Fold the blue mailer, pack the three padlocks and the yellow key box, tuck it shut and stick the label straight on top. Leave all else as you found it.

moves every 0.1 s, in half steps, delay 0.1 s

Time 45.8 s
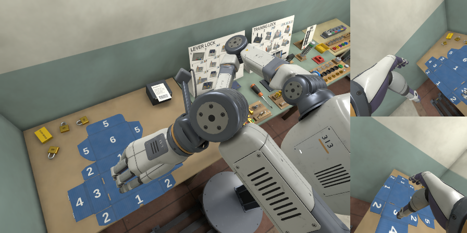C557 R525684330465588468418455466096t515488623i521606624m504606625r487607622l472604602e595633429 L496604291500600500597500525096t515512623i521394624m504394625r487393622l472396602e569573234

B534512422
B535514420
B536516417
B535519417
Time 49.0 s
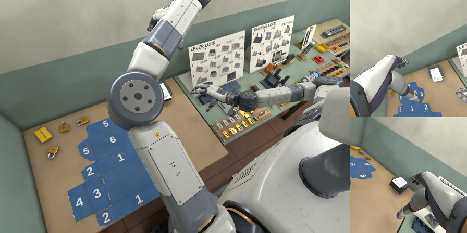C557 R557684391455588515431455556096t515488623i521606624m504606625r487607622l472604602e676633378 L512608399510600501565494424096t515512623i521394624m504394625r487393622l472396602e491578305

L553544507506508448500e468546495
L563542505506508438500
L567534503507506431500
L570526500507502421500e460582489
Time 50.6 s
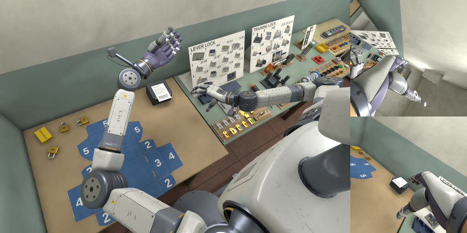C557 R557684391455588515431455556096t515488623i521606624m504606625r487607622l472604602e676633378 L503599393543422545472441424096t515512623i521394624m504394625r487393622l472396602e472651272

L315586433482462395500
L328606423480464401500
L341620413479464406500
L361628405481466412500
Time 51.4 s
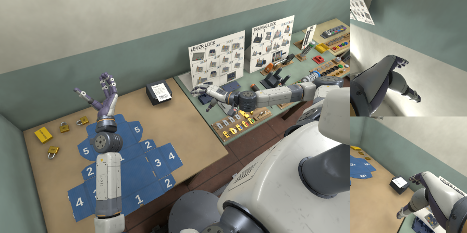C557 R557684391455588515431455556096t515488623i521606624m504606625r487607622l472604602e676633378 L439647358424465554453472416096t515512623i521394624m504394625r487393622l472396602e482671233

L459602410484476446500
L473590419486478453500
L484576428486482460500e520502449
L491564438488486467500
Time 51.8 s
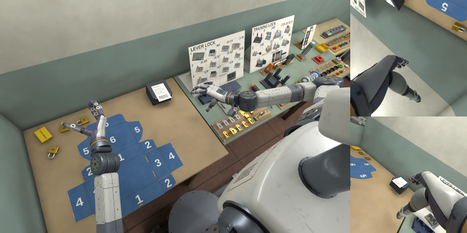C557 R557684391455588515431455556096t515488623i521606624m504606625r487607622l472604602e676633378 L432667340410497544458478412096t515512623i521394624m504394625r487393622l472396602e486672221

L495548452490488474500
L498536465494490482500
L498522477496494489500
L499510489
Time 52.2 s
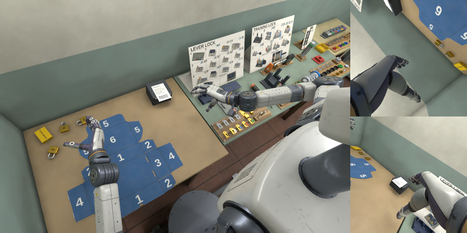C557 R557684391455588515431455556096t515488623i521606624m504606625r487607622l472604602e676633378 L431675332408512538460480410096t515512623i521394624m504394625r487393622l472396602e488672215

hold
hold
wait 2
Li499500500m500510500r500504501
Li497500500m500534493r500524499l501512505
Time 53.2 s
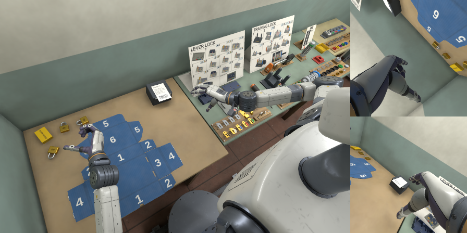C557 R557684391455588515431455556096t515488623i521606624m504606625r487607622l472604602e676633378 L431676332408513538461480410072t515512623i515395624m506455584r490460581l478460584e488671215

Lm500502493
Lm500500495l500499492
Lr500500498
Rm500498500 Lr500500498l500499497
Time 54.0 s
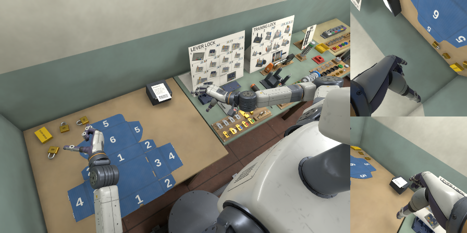C557 R557684391455588515431455556080t515488623i517606624m504560609r488562613l474576609e676633378 L431676332408513538460480410072t515512623i515395624m506456574r490460567l479461560e488671215

Ri498500500m502483470l504464454
Rl502490464
Rm500499494l500500487
Rm500500495r500501495l500500495
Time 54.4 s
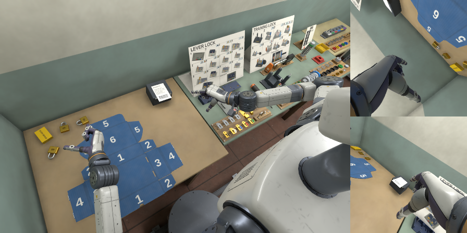C557 R557684391455588515431455556072t515488623i515605624m506543578r490539571l479539562e676633378 L431676332408513538461480410072t515512623i515395624m506456574r490460567l479461560e488671215

hold
R491502495500500497500l501500498 L500502497498498493500
R479506488498500493500l501500499 L499506494496494486500
R462510477497498487500 L496510489493492477500
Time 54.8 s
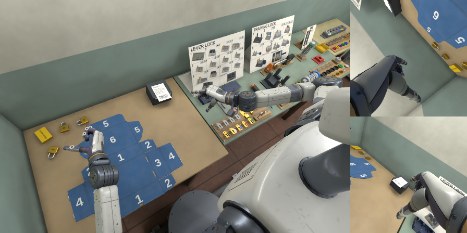C557 R554685390458589515430457557072t515488623i515606624m506544574r490540566l479539560e674636379 L431677331408519535461480410072t515512623i515395624m506456574r490460567l479461560e487671215

R451514468498498483500 L494514485492488468500
R443516462498498480500 L493514484492486465500
R442516461496498479500 L493514484492486462500e487494513
R442516461496498479500 L493514484492486462500e484492513
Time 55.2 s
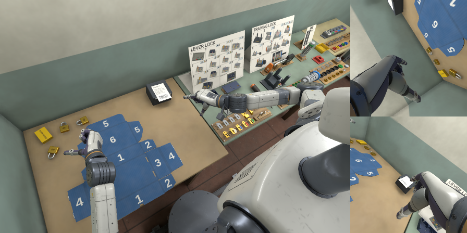C557 R545688383468594513424467556072t515488623i515606624m506544574r490540566l479539560e661648382 L430680328412539527465484408072t515512623i515395624m506456574r490460567l479461560e484669216

R442516463496498479500 L493516484490486461500
R442516463498498480500 L493516484490486464500
R442516463497496482500 L491516482490486464500
R442516461495496481500e402532503 L491516482490484464500
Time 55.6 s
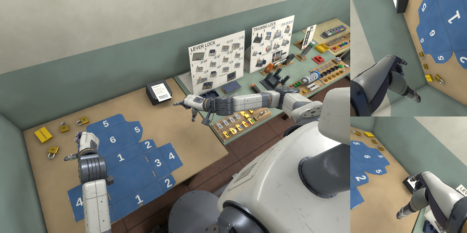C557 R534691376481598510420478556072t515488623i515606624m506544574r490540566l479539560e643659383 L429684324423561516470486406072t515512623i515395624m506456574r490460567l479461560e480666219

R442516461496498479500e399526501 L492516481490484461500
R442516463498498480500e399524495 L491516482492486462500
R441518462498498480500e401522489 L491516482492486462500
R441518462496498479500e403516486 L488518483492486462500
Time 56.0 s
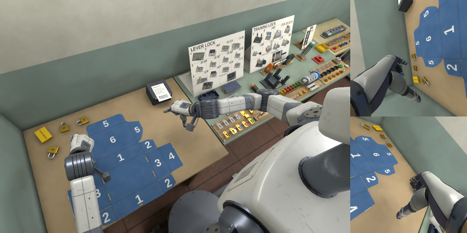C557 R522695367496600507416493554072t515488623i515606624m506544574r490540566l479539560e623664382 L428688320442582503477487403072t515512623i515395624m506456574r490460567l479461560e477664222

R442516461496498479500e403510483 L490516484490486461500
R442516463497498482500 L488518483489486463500
R442516463497498482500 L491518482490486464500
R442518463495498481500 L491518482490484464500
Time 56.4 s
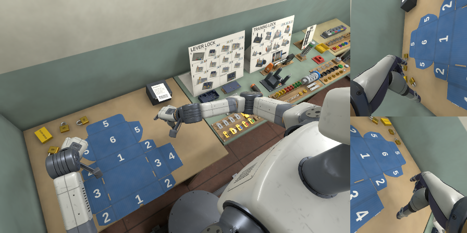C557 R512698361508600505416504553072t515488623i515606624m506544574r490540566l479539560e605666378 L427692316462592493482486403072t515512623i515395624m506456574r490460567l479461560e475663227

R443520462496498479500 L491518482492484462500
R450528467498498483500 L488526483492486462500
R459540472499498486500 L487534482492486462500
R473552483 L490556484491488470500
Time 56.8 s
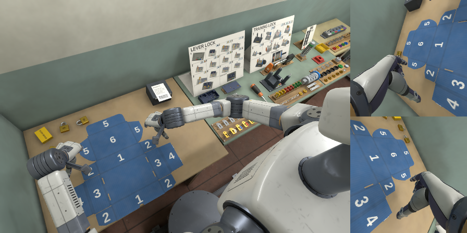C557 R503704354520598504416515552072t515488623i515606624m506544574r490540566l479539560e590666372 L426697313488598485488484402072t515512623i515395624m506456574r490460567l479461560e473661232

R486558492498500496500 L495580491494492479500
R497556497 L498590496496496489500
R500546500e505508494 L501580498
R500530500 L500554497
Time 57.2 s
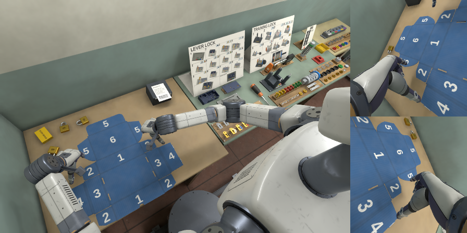C557 R501714353522597503416518552072t515488623i515606624m506544574r490540566l479539560e589668368 L425713311499598482491482402072t515512623i515395624m506456574r490460567l479461560e475664236

L500526500
hold
R502500501 L500500500
hold
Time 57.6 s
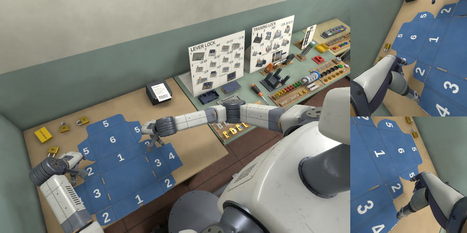C557 R501716353522597503416517552072t515488623i515606624m506544574r490540566l479539560e589668368 L425716311498598482490482402072t515512623i515395624m506456574r490460567l479461560e475665237

R500500500
hold
hold
R498500499
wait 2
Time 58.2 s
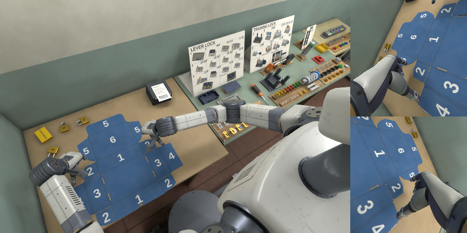C557 R501716353522598503416517552072t515488623i515606624m506544574r490540566l479539560e589668368 L425716311498598482491482402072t515512623i515395624m506456574r490460567l479461560e475665237

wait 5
R502516501 L500516500
R502532501 L499532502
R502546501 L500546500503500500500
R500548500 L499548502
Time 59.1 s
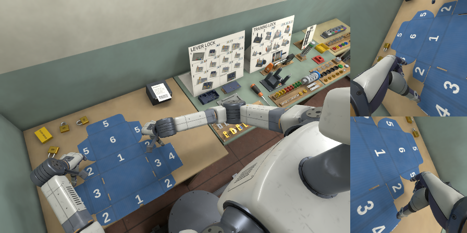C557 R501721353522597503416518552072t515488623i515606624m506544574r490540566l479539560e590670367 L425721311498598483491482402072t515512623i515395624m506456574r490460567l479461560e476666238

R500544500502500501500 L500544500
R500534500 L499534502
R500520500 L500520500
R500508500
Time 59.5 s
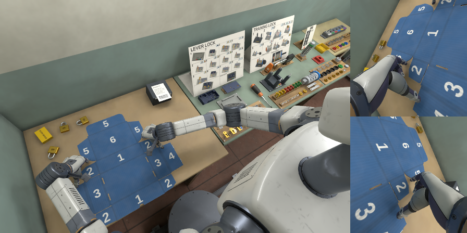C557 R501728353522598503416517552072t515488623i515606624m506544574r490540566l479539560e591672365 L425728311499599483491483402072t515512623i515395624m506456574r490460567l479461560e478667239

hold
hold
Li501500500
hold
R494502495 L506502502
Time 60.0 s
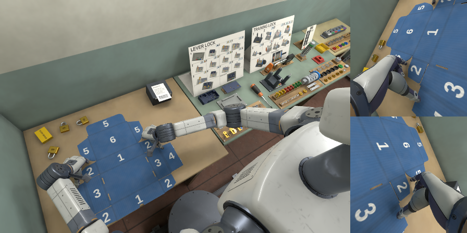C557 R501728353521598504416516552072t515488623i515606624m506544574r490540566l479539560e591672365 L425728311498599484491484402072t515512623i515395624m506456574r490460567l479461560e478668239

R484502487 L518502507
R477502481 L527502509
R476502478 L531502510
R489502486i502500500 L532504508
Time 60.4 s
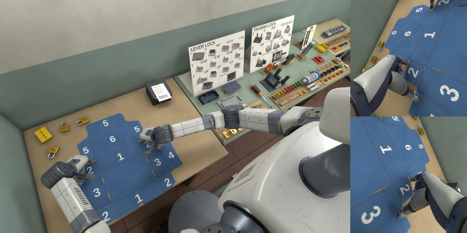C557 R498728350521598504416516552072t515488623i514606624m506544574r490540566l479539560e587672362 L430728313498599484491484402072t515512623i515395624m506456574r490460567l479461560e479669237

R511502499 L534504509
R532502511498498499500e528500523 L542504511498498499500i502499500
R547502518498496499500 L553502514i504500500
R552502521i502499501 L559502517498498499500
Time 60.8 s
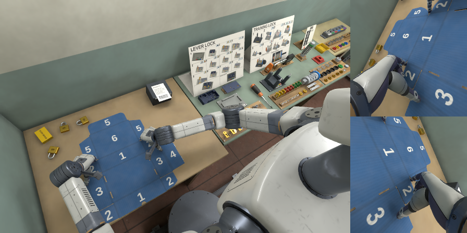C557 R502728351521598504416516551072t515488623i515606623m506544574r490540566l479539560e591672365 L437728314498599484493484402071t515512623i513397624m506456574r490460567l479461560e482672235

R552502521500496497500 L559504517i504501500
R552502521 L559504517498498499500i504501501
R552504521498496499500i501499500 L559504517i504503502
R552504521i500499500 L559504517498498499500
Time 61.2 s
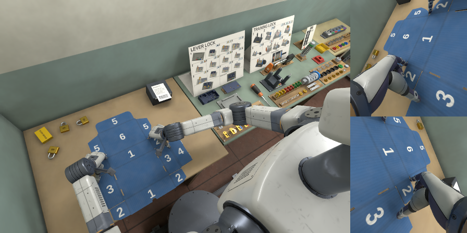C557 R512728355521598505415516550072t515488623i516606624m506544574r490540566l479539560e601672370 L448728318499599484494484401069t515512623i515400625m506456574r490460567l479461560e486675232

R552504524 L559506517i503502501
R549504522500498497500 L553506514i503501500
R543502520 L546506514498500499500
R528502513500498497500i500497501e526490516 L532506508i502499500
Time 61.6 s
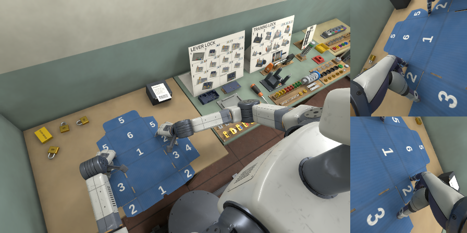C557 R521728359521598505414516548073t515488623i516607623m506544574r490540566l479539560e611672373 L458728321499599484496484401067t515512623i516403626m506456574r490460567l479461560e489677231

Ri499497501 Li501500500
Ri499496501
Ri499495501
R502504501i500494502 Li501501501
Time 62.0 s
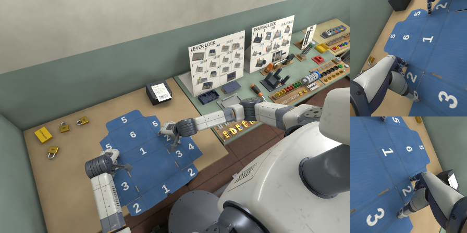C557 R523728360521598505414516548072t515488623i515605623m506544574r490540566l479539560e612671375 L460728321499599484496484401067t515512623i516403626m506456574r490460567l479461560e490678231

Ri500493502 Li501502501
Ri501492502 Li501501501
Ri500491502 Li501501500
Ri501492502
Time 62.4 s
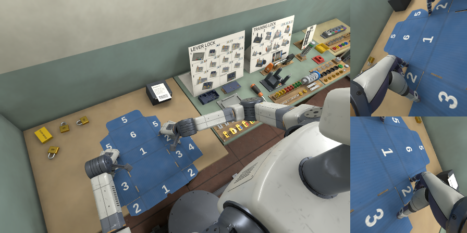C557 R523728360521598505414516548070t515488623i515602624m506544574r490540566l479539560e612671375 L460728321499599485496484401067t515512623i516404626m506456574r490460567l479461560e490678231

R503494503i501492502 L497496497i501500500
R505472507i501491502 L491474495496500499500i500499500
R507444513498498499500i501493502 L482444493
R509418518i500506499 L475418493500498500500i499495499e477482500
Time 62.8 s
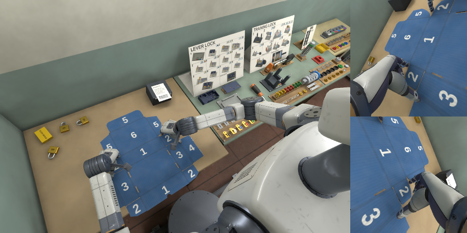C557 R524723361521598505414516548066t515488623i516593626m506544574r490540566l479539560e613669377 L458723320499599483496483402068t515512623i516403626m506456574r490460567l479461560e488676231

R511420519i499511498 L472420490i499492498
R508446519500498500500i499511497 L473446489500498500500i499493498
R507486516 L479484491
R502524510 L488524496
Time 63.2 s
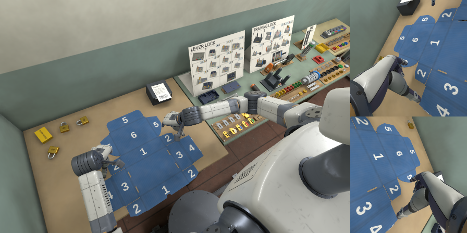C557 R525712365521598505413516546072t515488623i515605624m506544574r490540566l479539560e615665381 L453712318499599483497483401072t515512623i515395624m506456574r490460567l479461560e485673231

R502538504 L496540499
R500526500 L500528500
hold
hold
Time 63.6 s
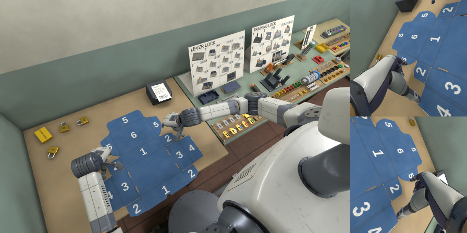C557 R525717365521598505413517546072t515488623i515606624m506544574r490540566l479539560e616666379 L453717318500599483497483401072t515512623i515395624m506456574r490460567l479461560e486674231

hold
hold
hold
R502502501
hold
hold
R500500500
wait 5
R501520496498500499500 L500520500
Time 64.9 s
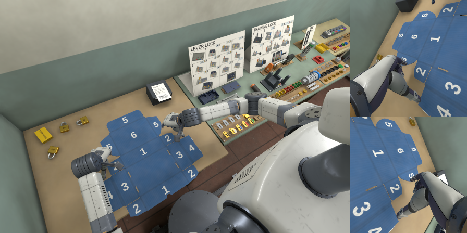C557 R526717365521598505413517546072t515488623i515606624m506544574r490540566l479539560e616666379 L453717318499599483497483401072t515512623i515395624m506456574r490460567l479461560e486674231

R503538493498502499500 L500540500
R505552491e502512488 L501552498
R501550493500502500500 L503550500
R496540489 L510540503497502500500
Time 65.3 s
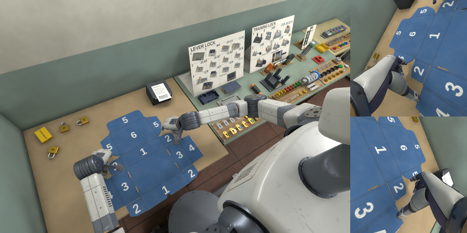C557 R526725364522597504414518547072t515488623i515606624m506544574r490540566l479539560e616669377 L453725318500599483497483401072t515512623i515395624m506456574r490460567l479461560e488676231

R487524484 L521524506
R481510479 L528508510500500500500
R480506474 L533504506
R491504470i503500500 L529504495
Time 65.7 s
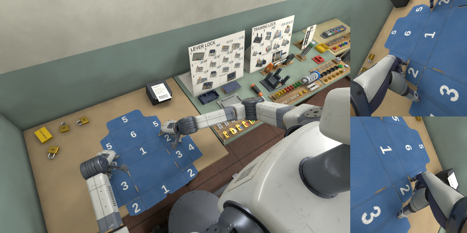C557 R523728360521598504414517548072t515488623i513606623m506544574r490540566l479539560e613671375 L458728320500599483497483402072t515512623i514395624m506456574r490460567l479461560e490677231

R508504468 L525504482
R523502459i504499501 L528502466i502499500
R532502451 L532502457498502499500i503500500
R534502448i505498501 L533502452i504500500
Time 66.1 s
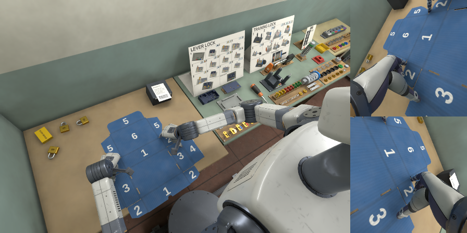C557 R527728352521598505414516548072t515488623i514606623m506544574r490540566l479539560e614673372 L463728313499599483497483402072t515512623i513395623m506456574r490460567l479461560e492678224

R534502448500500497500e512510489 L533502452i504499500
R531502448i504498501 L533504452498502499500i504499501
R531504448 L533504452
R531504453i503496502 L531504458i504501501
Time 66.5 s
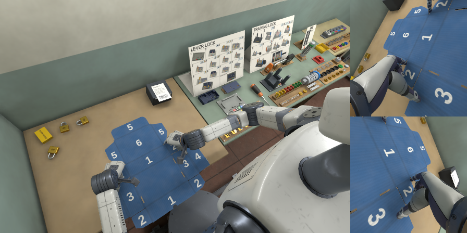C557 R533728343521598505414516549073t515488623i515607623m506544574r490540566l479539560e617675370 L469728304499599483497483401071t515512623i515395624m506456574r490460567l479461560e496676214

R526502462i504494502 L526502465498504499500
R514504476i503493502 L516504480
Ri503493502 L506504492i503498500
Ri503494502
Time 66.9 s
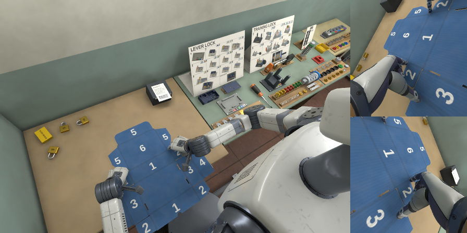C557 R535728340521598505414516549070t515488623i515602624m506544574r490540566l479539560e618677368 L472728301499599483496483401072t515512623i516395624m506456574r490460567l479461560e497675209

Ri503493502
Ri503492502
Ri503491503
Li502497499
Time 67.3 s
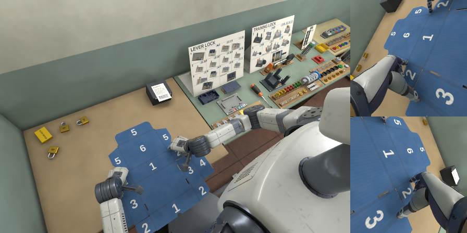C557 R535728340521598505414516549069t515488623i515600625m506544574r490540566l479539560e618677368 L472728301499599483496483401071t515512623i516395624m506456574r490460567l479461560e497675209

Ri503491502
hold
R507504501 L497502500
R514496514497500497500i502494501 L483492499
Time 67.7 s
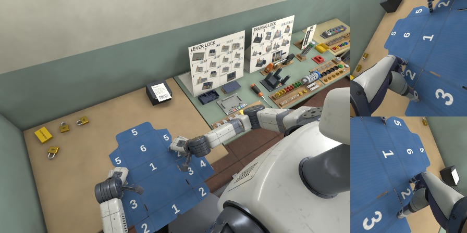C557 R535728340521598505414516549067t515488623i517597626m506544574r490540566l479539560e619677368 L472728301499599483495483402071t515512623i516395624m506456574r490460567l479461560e497675209

R521488528 L467486499i501496499
R520492532498502496500i500497501 L462490500i499497499
R512502523i498509499 L470502502i498499500
R501510506i498513497 L492510504500502500500i498502500
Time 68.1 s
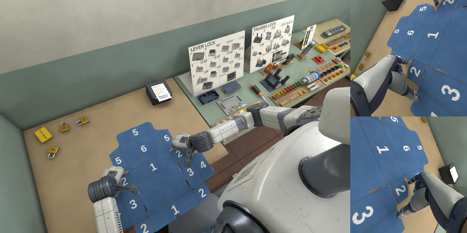C557 R539727345523597504415518549068t515488623i517597626m506544574r490540566l479539560e623675371 L466727301499598482495482402073t515512623i516393623m506456574r490460567l479461560e494674211

R489512488500500500500i498511497 L513514506
R479510478e475508490 L529510508
R476506478i500504499 L531504512i500499500
R477504497i501503499 L516504518
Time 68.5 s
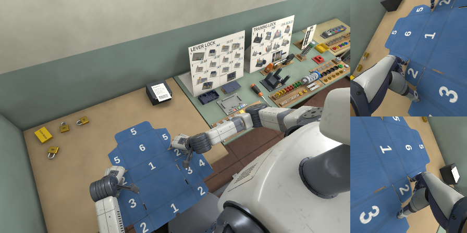C557 R536728341522597504415517549072t515488623i514605624m506544574r490540566l479539560e619676369 L470728302499599483494483402072t515512623i514395623m506456574r490460567l479461560e495675211

R478504518 L494504526i501499500e502514530
R475504537i503504499 L481504536i502497499
R472504544 L475504544i502496499
R469504547i503505499 L472504547i502494498
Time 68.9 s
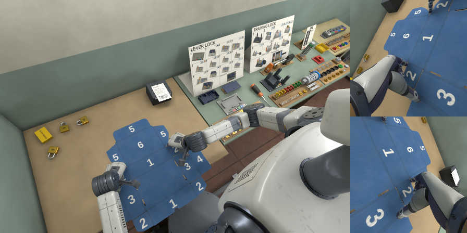C557 R532728346522597504415517549071t515488623i514603624m506544574r490540566l479539560e617675370 L467728308499599483494483402070t515512623i515398625m506456574r490460567l479461560e495677218

R468504549i503505498 L473506550
R469504547i503506498 L474504548i502495498
R471504549498498499500 L475504547i502496499
R475504541i503508497e486484514 L476504542497498500500i502497499
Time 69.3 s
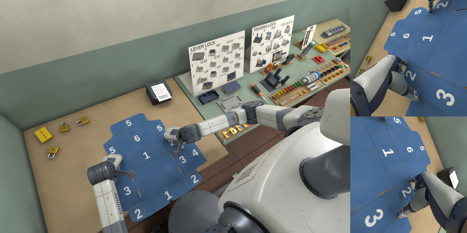C557 R526728357522597504415517549071t515488623i515603625m506544574r490540566l479539560e614673373 L462728318499599483495483402070t515512623i515398624m506456574r490460567l479461560e491678228

R478506534i503508497e487486513 L480506535i502498500
R486504520 L489506520i502499500
Ri502508497 L497506507500502500500i502499500
Ri502509497 Li501499500
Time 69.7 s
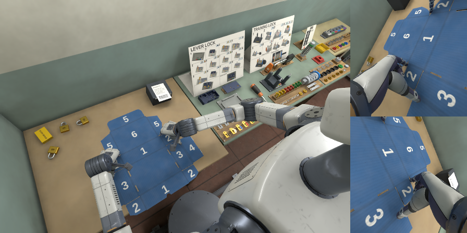C557 R524728360522597504414517549071t515488623i516604624m506544574r490540566l479539560e612671374 L460728321499599483495483402069t515512623i516400625m506456574r490460567l479461560e490678232

Ri501509497 Li501500500
Li501500500
R497504500 Li501501500
Li501501501
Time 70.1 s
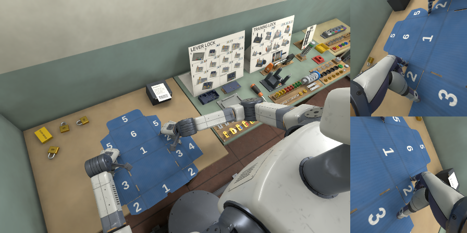C557 R524728360522597504415517549073t515488623i515608623m506544574r490540566l479539560e613671374 L459728322499599484495484401068t515512623i516401625m506456574r490460567l479461560e490678232

Ri502504499 Li501502501
hold
Ri502503499
Ri502502499 Li500502500
hold
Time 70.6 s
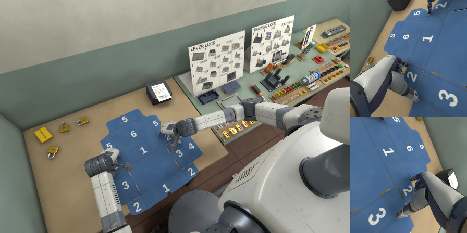C557 R524728360522597504415517549073t515488623i515608623m506544574r490540566l479539560e613671374 L460728322499599484495484401068t515512623i516402626m506456574r490460567l479461560e490678232

Ri502501500
Li501503501
Ri502500500 Li501504501
hold
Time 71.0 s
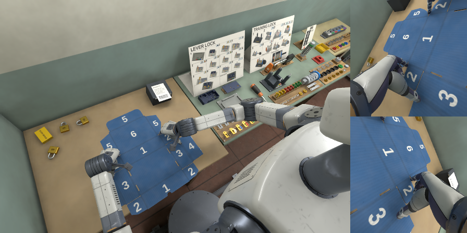C557 R524728360522598504415517549073t515488623i515608623m506544574r490540566l479539560e612671374 L460728322499599484495484401068t515512623i515402625m506456574r490460567l479461560e490678232

Ri502500500 Li501504501
Ri502499501
Li501504501
Ri502498500
